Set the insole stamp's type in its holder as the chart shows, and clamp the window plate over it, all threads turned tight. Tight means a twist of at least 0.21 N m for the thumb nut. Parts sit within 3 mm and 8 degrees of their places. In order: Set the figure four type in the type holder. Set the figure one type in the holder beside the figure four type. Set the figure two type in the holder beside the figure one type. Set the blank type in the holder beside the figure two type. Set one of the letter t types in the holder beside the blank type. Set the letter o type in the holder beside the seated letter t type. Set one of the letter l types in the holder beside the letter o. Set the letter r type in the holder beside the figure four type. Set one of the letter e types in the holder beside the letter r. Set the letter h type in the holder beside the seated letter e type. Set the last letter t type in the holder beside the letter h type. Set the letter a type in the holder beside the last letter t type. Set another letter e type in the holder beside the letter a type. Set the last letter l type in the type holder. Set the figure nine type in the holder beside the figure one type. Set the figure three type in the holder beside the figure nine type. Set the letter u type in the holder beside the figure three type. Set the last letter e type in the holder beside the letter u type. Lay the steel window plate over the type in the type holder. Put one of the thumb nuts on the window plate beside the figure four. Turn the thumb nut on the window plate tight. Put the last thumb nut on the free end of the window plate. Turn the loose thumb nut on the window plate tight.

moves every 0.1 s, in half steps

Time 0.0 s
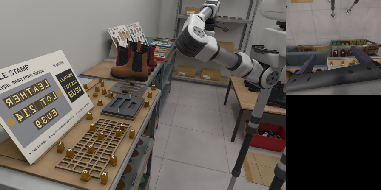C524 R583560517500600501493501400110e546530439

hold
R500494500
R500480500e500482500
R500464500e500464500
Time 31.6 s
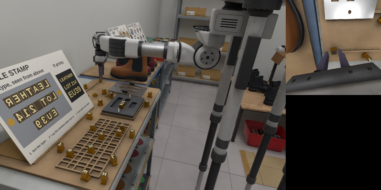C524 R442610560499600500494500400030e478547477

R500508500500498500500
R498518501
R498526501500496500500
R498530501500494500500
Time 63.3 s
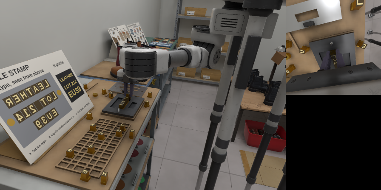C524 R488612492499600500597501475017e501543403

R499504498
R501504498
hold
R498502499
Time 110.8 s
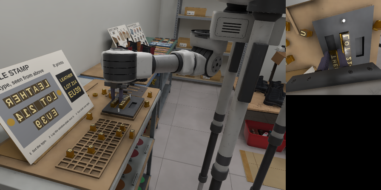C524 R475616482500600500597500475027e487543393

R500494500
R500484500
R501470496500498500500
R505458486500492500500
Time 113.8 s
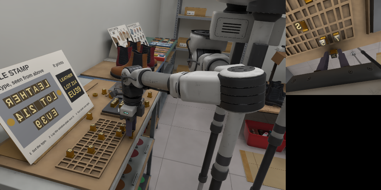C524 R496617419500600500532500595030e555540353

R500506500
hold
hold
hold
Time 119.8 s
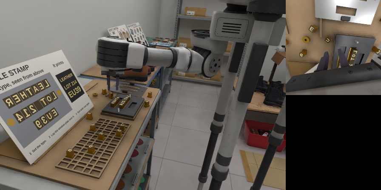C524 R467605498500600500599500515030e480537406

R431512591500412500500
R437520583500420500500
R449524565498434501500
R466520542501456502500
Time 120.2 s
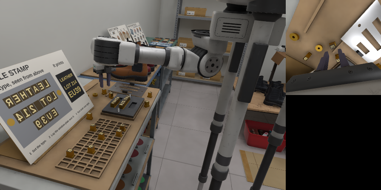C524 R455609514501600499576500565030e474540426

R481514524501478502500
R492508508501492502500
hold
hold
R500500500500500500500
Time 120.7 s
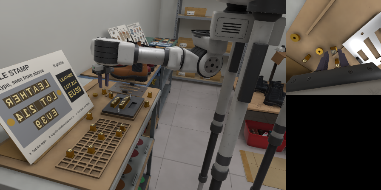C524 R453611516500600500572500570030e473541429

hold
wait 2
R500508500
R500518500
R498526501
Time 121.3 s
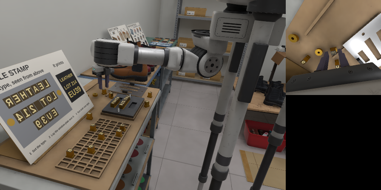C524 R453613516500600500572500569030e473542429

R498530501
R499524502
R501516502500500500470
hold
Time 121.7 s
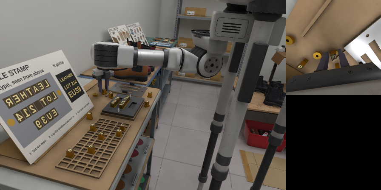C524 R453618517500600500572500569030e473545430

hold
hold
hold
hold
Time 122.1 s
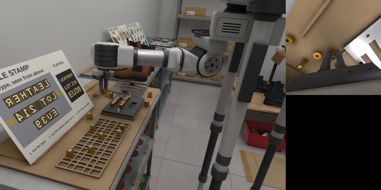C524 R453618517500600500572501569017e473545430

R500498500
R500484500
R501464498500502500500
R511446489500512500500
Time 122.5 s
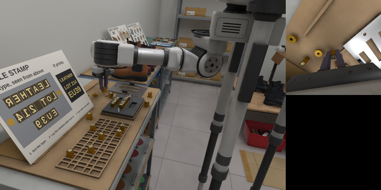C524 R453613516500600500573500568017e473543429

R523438477502528499500
R541450460502548499500
R558472445500568500500
R569496434500582500500
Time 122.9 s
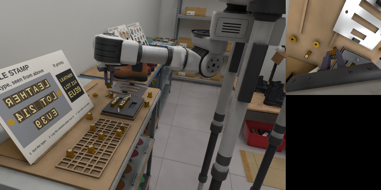C524 R461604508499600500592501540017e476537419

R576514426499588498500
R567526433499578498500
R552532445499562498500
R532526465499540498500
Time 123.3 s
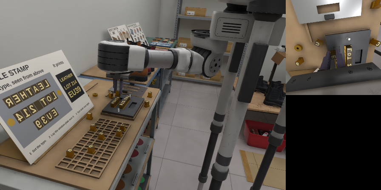C524 R475609494499600501599501484017e481539404

R518514481500522500500
R506506492
hold
hold
hold
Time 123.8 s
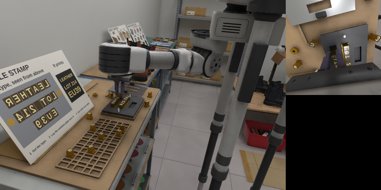C524 R477611491499600501597501475017e482540401

hold
R500502500
R500506500
R500508500
R500506500
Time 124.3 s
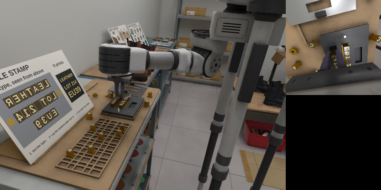C524 R477612491499600501597501475017e482540402

R499504498e501510496
R501504498
R501502498
R498502499
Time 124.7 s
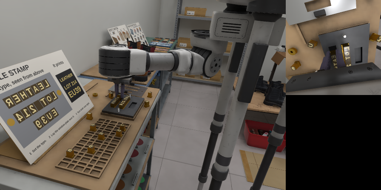C524 R477613491499600501597501475017e482542401

R498504499
R499506498
R501508496
R501510496
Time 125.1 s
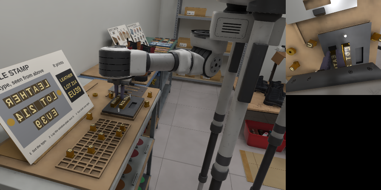C524 R477615490499600501597501475017e483542401

R499508496
hold
hold
R500500500
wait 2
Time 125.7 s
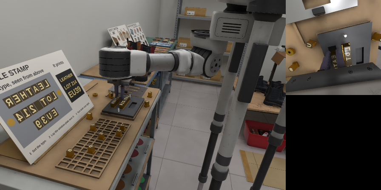C524 R477615490499600501597501475017e483543401

hold
R500500500500500500510
hold
hold
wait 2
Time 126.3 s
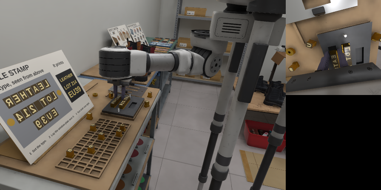C524 R477615490499600501597501475027e483543401

hold
R500496500
R499484498
R502472499500504500500
R505460503500514500500
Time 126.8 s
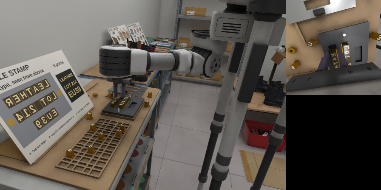C524 R477612490499600501596501473027e483541400

R512460507498530501503
R522472513498552501500
R530488519498572499500
R537496523496588499500
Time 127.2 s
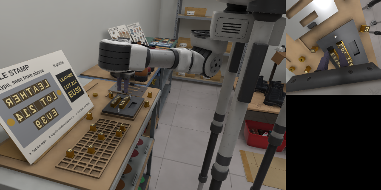C524 R481606492499600500585501447029e482538403

R540500525496596499500
R542500524496600499500
R542500524498600499500
R542500524497600497500e485508537
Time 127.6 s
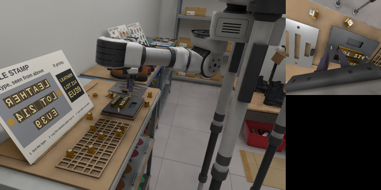C524 R491606498498600497519498402030e479537411

R542500524495600495500e484508540
R542500524495600495500e485506543
R542500524495600497500e486506549
R542500526495600495500
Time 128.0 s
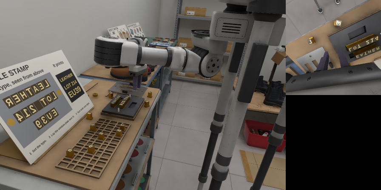C524 R499606503498600495454494411030e475539420

R542500524495600495500
R542500524494600493500
R542502524494600493500
R540508525494598493500
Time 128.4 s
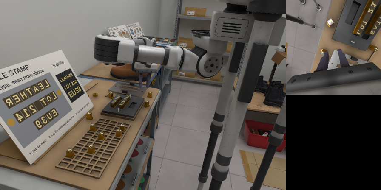C524 R509606509497600492403495476030e473539432

R537516521494590493500
R531522517496576493500
R523522510497556495500
R514516507497534497500
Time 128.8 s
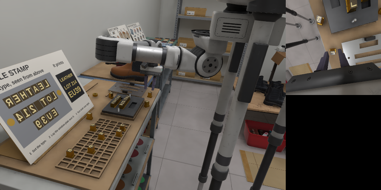C524 R516610512496599490406499533030e472542441

R505508503499516498500
hold
R500500500
R500500500500500500500
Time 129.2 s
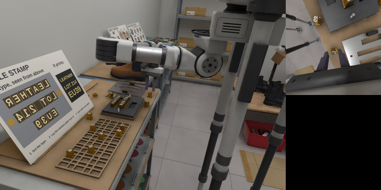C524 R517611513496599490408500540030e472543442

hold
R500500500
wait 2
R500508500
R499518498
R501528498500498500500
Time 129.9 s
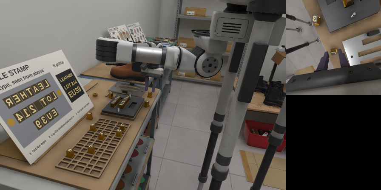C524 R517612513496599490408500540030e472543442

R501532498
R500524500
R500514500500500500470
R500506500
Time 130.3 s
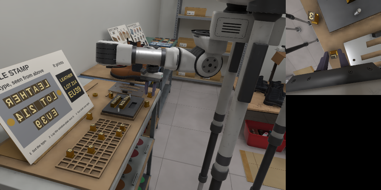C524 R517618512496599490408500539030e472546442

hold
hold
hold
hold
R500498500
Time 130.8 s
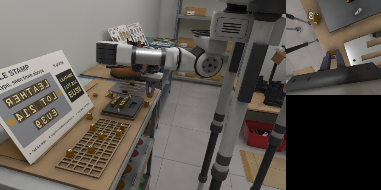C524 R517618512496599490408500539017e472546442

R500484500e499502496
R501466502500498500500e501490498
R497448503501486502500e501474498
R492438502502472501500
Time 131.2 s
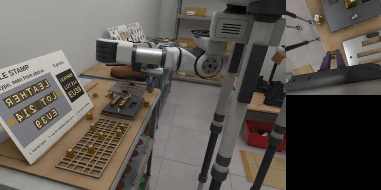C524 R517610513496599491405499532017e472544442

R481450497505452503500
R473474491505432505500
R465488486507416504500
R462496483509406504500
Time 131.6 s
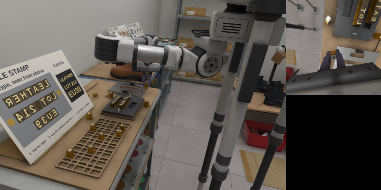C524 R511604511497600493401497487017e473539434

R460498482507402504500
R460498482507400502500
R460498484507400502500
R460498484506402500500e511506454
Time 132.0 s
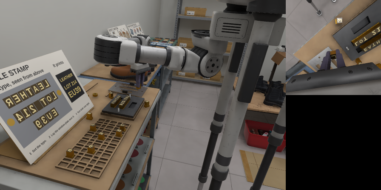C524 R501604507499600498444498417017e475538423

R460500484506402500500
R460500482506400498500
R460498482505400497500
R460498484507402496500
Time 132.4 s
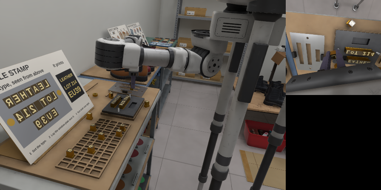C524 R493604503501600503515503401017e477539413

R460498484505402497500
R460500482505402495500
R460510482504402493500
R461520479504406491500e514520467
